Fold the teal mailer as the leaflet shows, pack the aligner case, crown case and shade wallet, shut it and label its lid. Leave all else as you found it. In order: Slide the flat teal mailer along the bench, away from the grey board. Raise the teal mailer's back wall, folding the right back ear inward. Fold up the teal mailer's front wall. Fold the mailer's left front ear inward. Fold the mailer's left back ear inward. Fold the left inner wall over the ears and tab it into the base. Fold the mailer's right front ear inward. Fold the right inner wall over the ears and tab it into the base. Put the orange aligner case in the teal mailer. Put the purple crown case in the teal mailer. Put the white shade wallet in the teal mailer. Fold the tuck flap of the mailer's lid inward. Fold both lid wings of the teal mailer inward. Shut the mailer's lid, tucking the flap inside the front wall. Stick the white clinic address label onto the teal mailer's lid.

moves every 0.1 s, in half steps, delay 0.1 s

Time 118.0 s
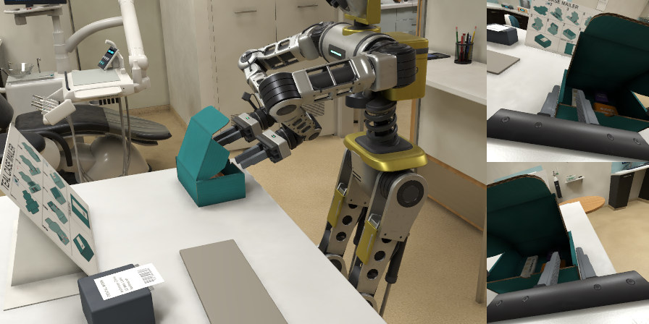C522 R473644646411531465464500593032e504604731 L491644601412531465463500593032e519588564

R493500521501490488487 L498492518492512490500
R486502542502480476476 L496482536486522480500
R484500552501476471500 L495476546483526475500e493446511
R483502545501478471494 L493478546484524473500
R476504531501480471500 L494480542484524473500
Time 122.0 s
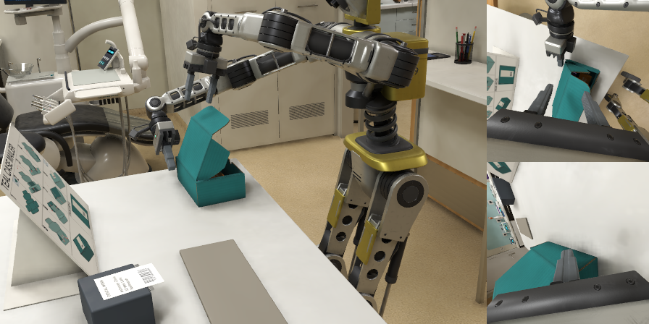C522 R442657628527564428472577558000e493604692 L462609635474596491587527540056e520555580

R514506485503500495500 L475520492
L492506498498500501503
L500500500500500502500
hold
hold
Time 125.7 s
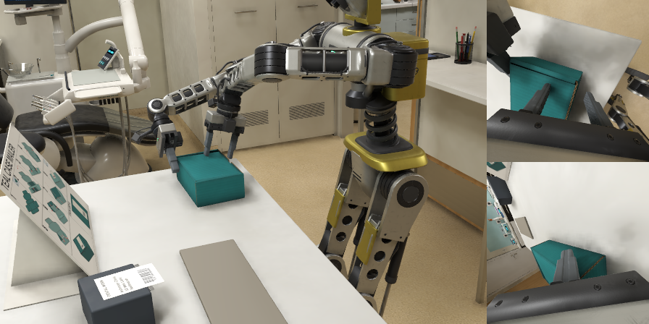C522 R444657626528564429476577560000e494605691 L475653641474596490589528536065e516574585

R471466520 L508446475504488499500
R479468520502502500510 L518460457506478499493
R491476520506502501507 L518474451506476501500
R503484523507502504500 L516484461504480501500
R511488523509502504500e499494580 L512490466504484499500e506480466
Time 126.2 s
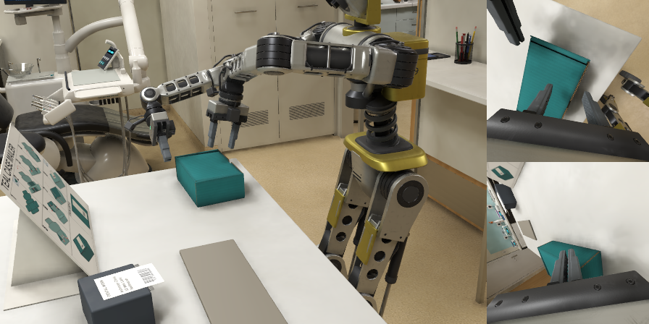C522 R439650631527566430476575562004e492599689 L478643632475596490583527549058e517567576

R511486521509504504500 L514492466504484499500e510482465
R519482525513504507504 L517488453504478499497
R530478538518504510500 L523482438506470499500
R540474549522504511504 L530478427510464500496
R545472552522506511500 L531476421510462500500
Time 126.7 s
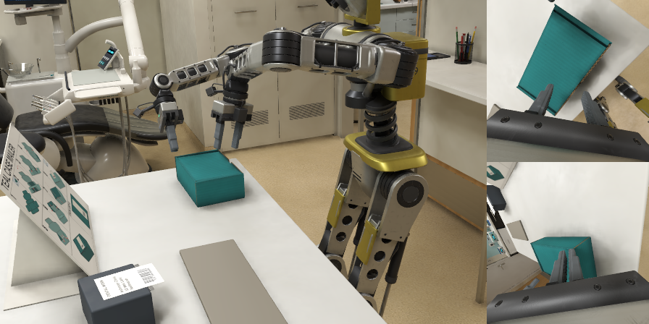C522 R444645639519577439474564572011e493596711 L483639619477597490570523567050e520563564

R546470550522506511503 L531478421508462500497e540480425
R544470550524504512500 L531478421508462500500e546480429
R544470550524504512503 L531478421510462500497e553484426
R544470550524504512500 L529476421510462500500
R543472551524506510504 L529478421508462500496
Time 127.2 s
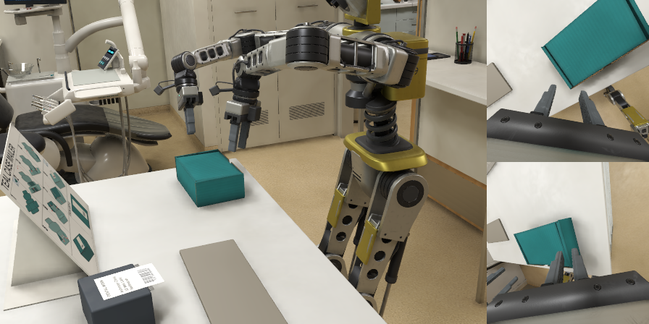C522 R456637653506590456472544585016e500586730 L492633598480598492542516590044e532558543

R543472551524506510500 L531478423508462500500
R543470551524504512503 L531478423508462500497
R543468551522504511500 L531476421508464500500
R543468553522506511503e527470531 L531478421508464500496e578502449
R541470553524506512500 L529478423510462500500
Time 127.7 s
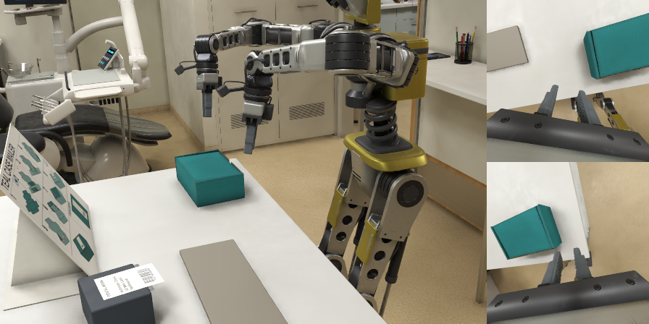C522 R468629667494597476473521594026e507579742 L500627577482598493508508599033e550559525

R541470551524506512504 L529478423510462500497
R543468551524506510500 L531478421508462500500
R533474541519504509500 L523482440506470499500
R516488520509502504500 L511490470
R503498505 L502498492500496500500
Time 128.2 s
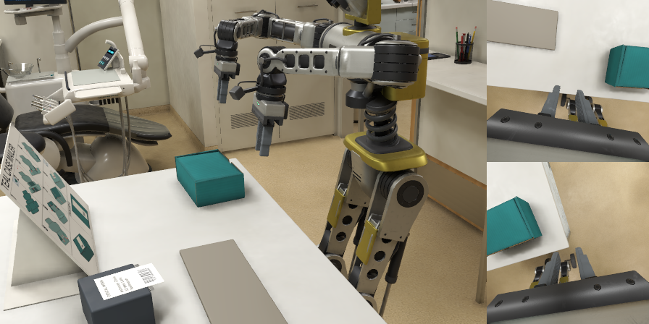C522 R478621679483598495477501597030e514574748 L507621558483598496477500597030e571563515

hold
R500500500
hold
hold
L487506476486508505500
L474512453473516508500
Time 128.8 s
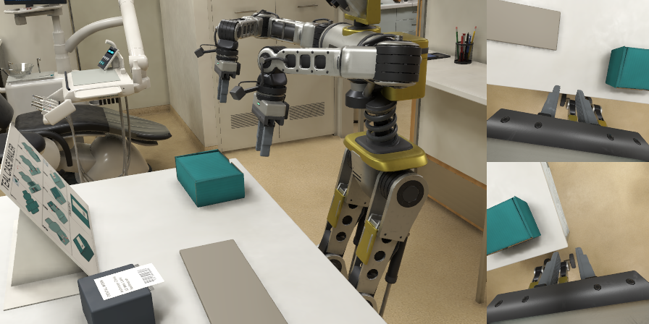C522 R478621680483598496477500597030e514574749 L507621558483598495477501597030e572563515

L470516444469520511500
L470514444469520511500e500498500
L473514442467520511500
L470512444466520512500
L470514444468520513500
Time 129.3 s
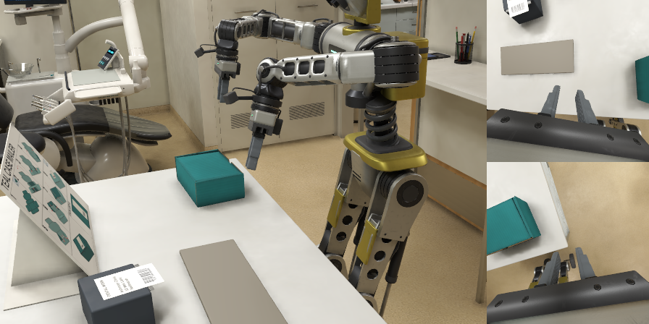C522 R478621680483598496477500597030e514574749 L499625543470591471494528596030e571563515

L470512444469520511500
L472512446469518511500
L470510445468518513500e508524494
L472512446466520512500e510526494
L472510446467520511500e510526494
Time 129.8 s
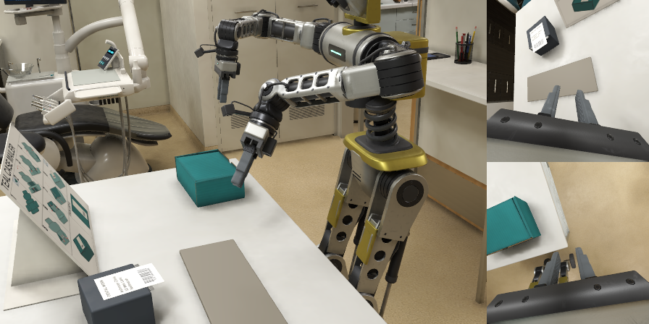C522 R478621680483598496477500597030e514573749 L491629528454575453505555583030e573568514

L471510448469520511500
L469510447468520513500
L469510447468520513500e514530495
L471510448469518511503
L471510450469518511500
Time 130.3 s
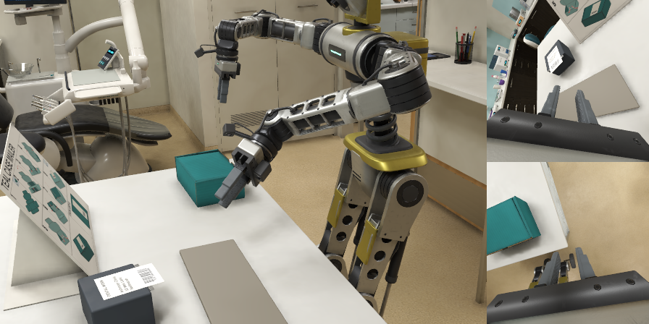C522 R478621680483598496477500597030e514574749 L483632513438554444512578561030e576574512

Re500498500 L470508452466520512500e507526498
L471508450466520512500
L471508448469520511500
L470508452469520511500
L472510454469520511500
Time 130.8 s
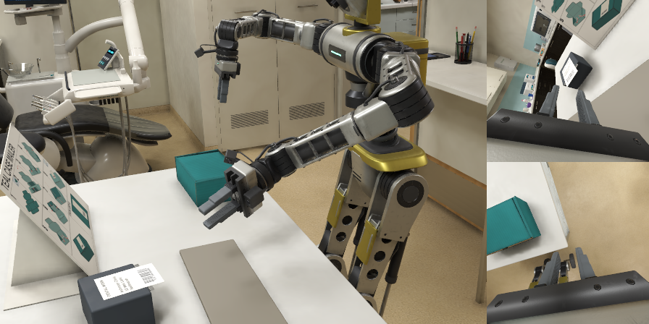C522 R478621680483598496477500597030e514574749 L475634500423530444512594533033e577581512

L472510454468520513500
L474508455469520511500
L478508464473516508500
L484504473480512507500
L491502487
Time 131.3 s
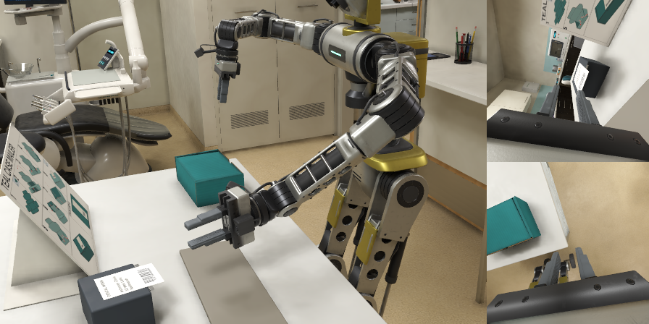C522 R478621680483598496477500597030e514574749 L468637488412508452506600505033e573586513

L497500495498502501500
hold
hold
L489520495
L478538489500502500500
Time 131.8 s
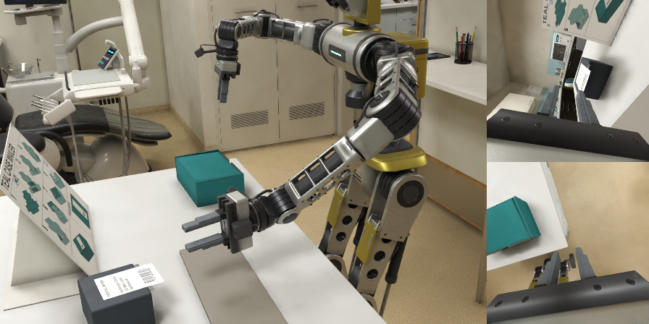C522 R478621680483598496477500597030e514574749 L467637487411505454505600503033e571588513

L473548485500504500500
L474544481
L471536483e455524524
L469524484
L467514484
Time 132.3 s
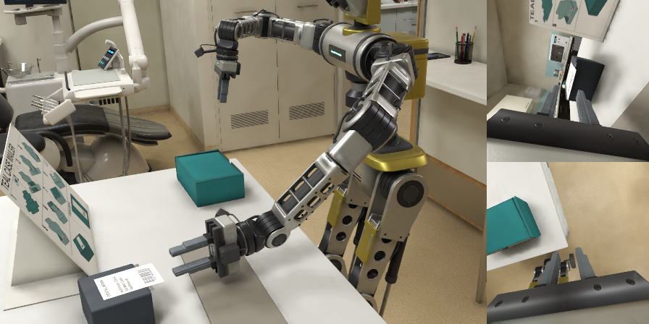C522 R478621680483598496477500597030e514573749 L460648483411505456504600502033e561595518

L469508482500500500496
L473504485
L478502489
L487502495
hold
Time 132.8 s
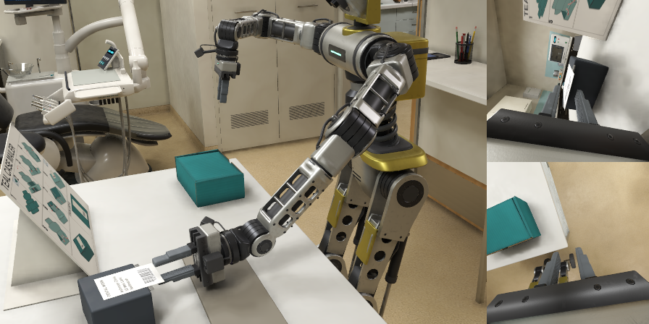C522 R478621680483598496477500597030e514573749 L452650479410505456504600502029e553600524

hold
L500498498500500500496
hold
hold
L500500500500500500475
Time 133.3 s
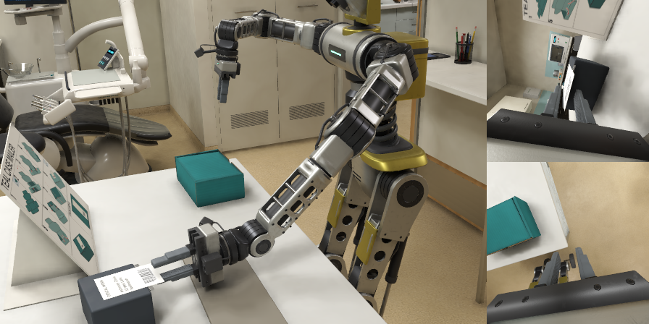C522 R478621680483598496477500597030e514573749 L452650479410505456504600502025e552600524

hold
hold
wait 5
L509490506
L520478511
L533466516
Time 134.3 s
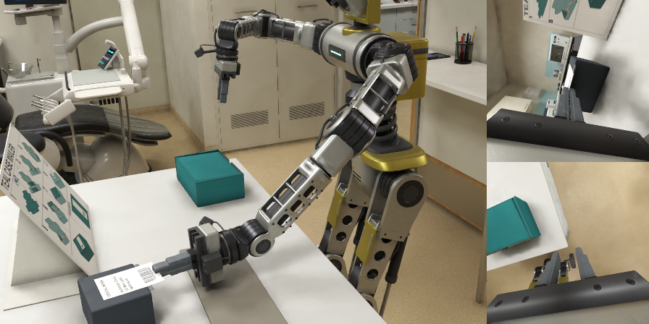C522 R478621680483598496477500597030e514573749 L452649479410505456504600502000e553599524

L535456517
L537452517
L539450519e552456473
L540448520
L538450521
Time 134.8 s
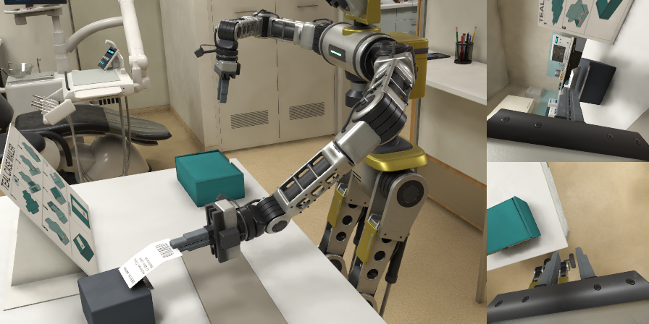C522 R478621680483598496477500597030e514573749 L462638484411505455504600502000e566589515

L535454525
R499500498500498500497 L531460534
R492502482498488501500 L523470557500502500500
R486502464495476505500 L518482580
R483502453492468506500 L509492599500502498500
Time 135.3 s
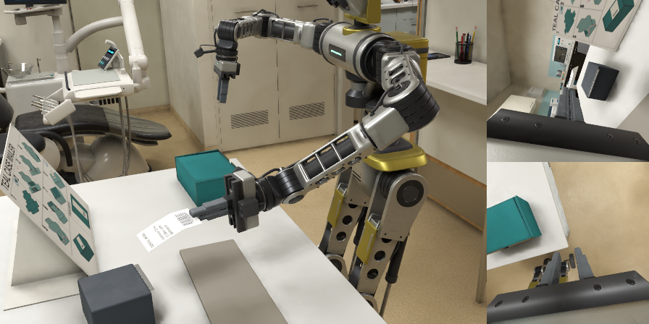C522 R477621678483598494473501596027e513573748 L471627493410505456505600503000e580583511

R481502450490464506495 L503500610e472498504
R480502448488462505500 L500504613500502500500
R480502446488462505500 L500506613500504500500
R480502446490462506500 L502506613
R482502446490462506495 L502504613500502498500e433512521
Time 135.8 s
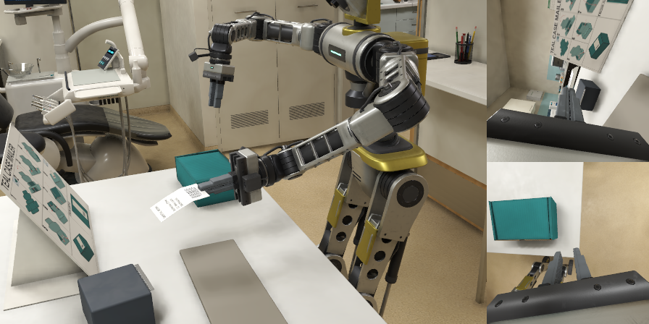C522 R472622665482596480443507582022e508575743 L473626522410506458506600503000e574583513

R482502448490464506500 L501506615500502498500e426510525
R482502448488464507497 L499504615e420514532
R482502446488462507500 L500504613500502500500
R482502446490462506497 L500504613500502498500
R482500446490464506500 L502504613e423530556
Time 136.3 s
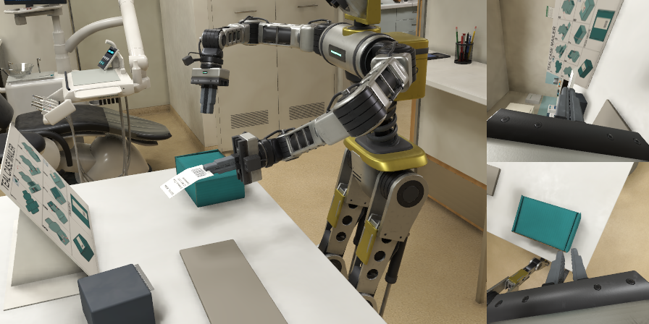C522 R467623650486593465418509557014e503577736 L473627553409508459507600503000e554588520

R483502449490464506500 L502504613500502500500e423530566
R483500449488462507500 L502504613500504500500e429534573
R483502449488462507497 L500504613e434534579
R483502449490464506500 L502504613502502499500e438530586
R483502449490464506500 L502504613500502498500
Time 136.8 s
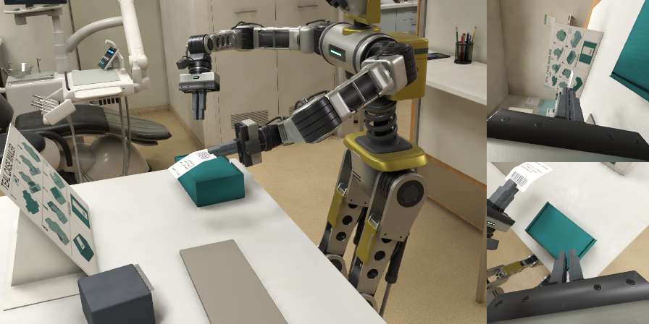C522 R462623636495588453403508524007e497580726 L474628584408509461508600503000e534597539

R483500449490462508500 L502504613500504498500
R483502451490462508494 L502506613
R485502451490464506500 L502504613
R486502454490466506500 L501504609500502500500
R490500465493474504500e491502461 L500502578e496530567
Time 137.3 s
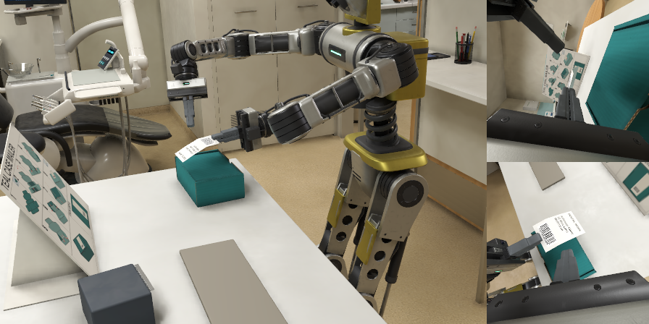C522 R458623623508584446401503490000e492585713 L474630614408510463509599504000e523606565

R494500480495486503500 L500502541e504524534
R498498493498494501500 L501502515
R499500498
L500500500
hold
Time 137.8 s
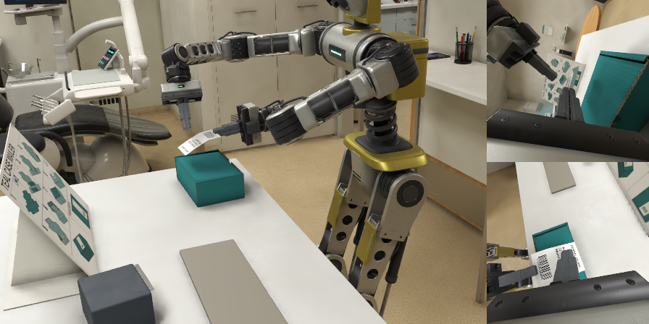C522 R456623617514582444403500476000e491585706 L474630626407510464509599503000e523610575

hold
hold
R500516502 L500520500501498496500
R502532500 L500540500504496493500
R502540500 L500548500504498493500
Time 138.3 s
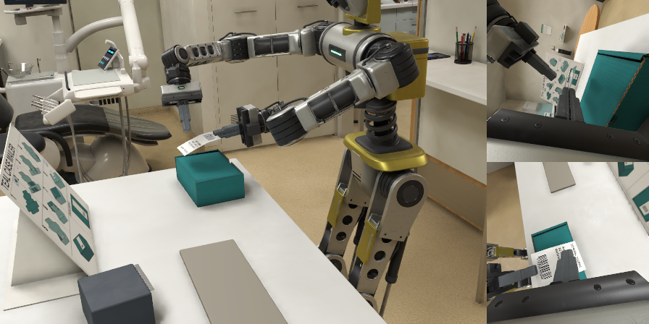C522 R456626617514582444403500477000e491586706 L474633626408512463511599504000e523611575

R500538498 L502544500504498493500
R500536498 L504538501505500489500
R500536498 L506534501506500485500
R500538500 L506530501506500483500
R502540500 L505526503506500483500
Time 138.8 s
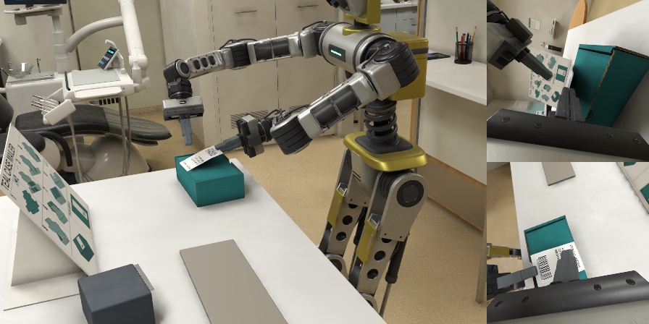C522 R457637617514582444403500477000e491592706 L475644626410525463523597509000e526617576

R500544498 L504514501504500491500
R500550498 L502506500
R500546500e503514497
R500538502
R500528500
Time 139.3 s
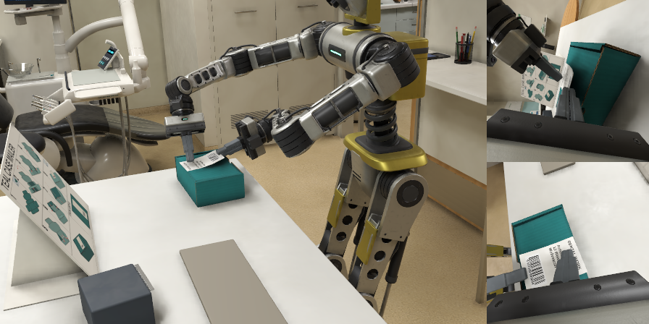C522 R457648617514582444403500477000e492596705 L476646626412529463527596511000e527618575

R500524500
R500524500502500500500
L502500500500500498513
hold
hold
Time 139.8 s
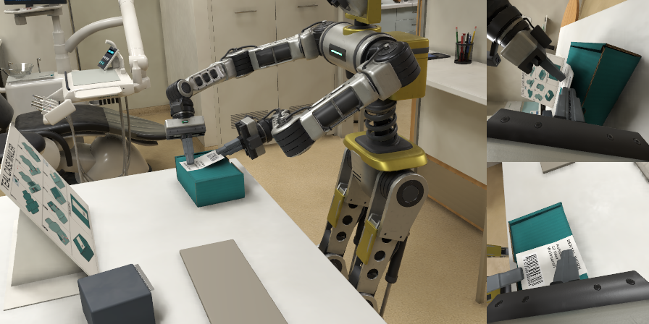C522 R457649617513581443403500476000e492597705 L476646626412529463527596511013e527618575

L501500502
L498502501500500500500
L496502499
hold
hold
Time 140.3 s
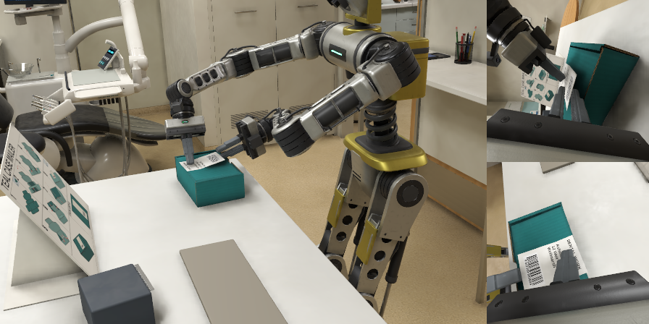C522 R457649617513581443403499476000e492598705 L476646626412529463527596511013e527618575

hold
hold
L497502497
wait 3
L513502505
L528500511500500498495
